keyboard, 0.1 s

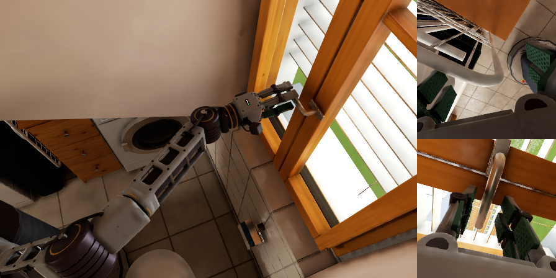R 196 687 488, 93 1 37, 0 100 0, 42. L -999 1022 802, 0 100 0, 92 0 -40, 112. Camera 2160, -1 88 47, 100 2 0

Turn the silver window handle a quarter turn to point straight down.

R> d5 w2
